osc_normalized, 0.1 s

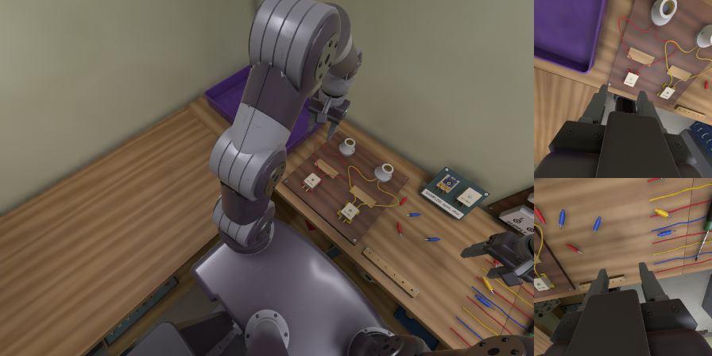R 433 -280 153, 1 -1 -100, -4 -100 1, 56. L 423 253 227, 0 0 -100, 19 -98 0, 53. Base. Camera -12 47 749, 34 34 -88, 71 -70 0

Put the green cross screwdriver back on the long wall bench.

[-0.003, 0.112, 0.025, 0.000, 0.000, 0.016, -0.19, 0.000, 0.000, 0.000, 0.000, 0.000, 0.000, -0.14, 0.000, 0.000, 0.000]
